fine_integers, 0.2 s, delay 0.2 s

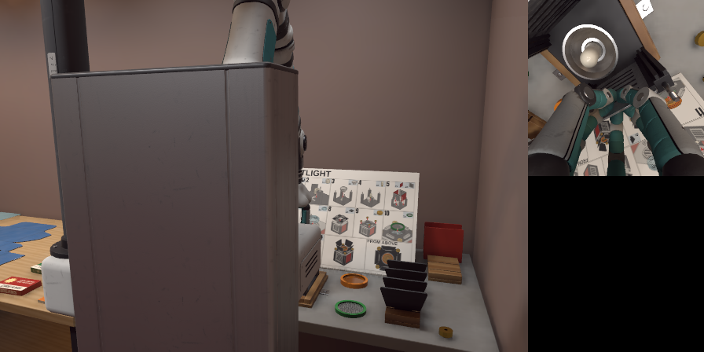R 510 50 918, 5 0 -100, 100 2 5, 10, tips 0 -11 145, 10 -3 147, 7 12 148, -8 12 147, -10 -3 146. Base. Camera -492 -257 1262, 92 35 -17, 36 -93 -1
51019,5043,91756,21744,22144,589,1016,0,-1073,14530,991,-250,14691,676,1230,14763,-780,1220,14703,-1047,-296,14649,0,0,0

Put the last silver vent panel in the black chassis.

51009,5026,91034,21734,22136,616,0,0,-792,14420,784,254,14484,424,596,14448,-535,665,14425,-724,88,14374,13,4,0
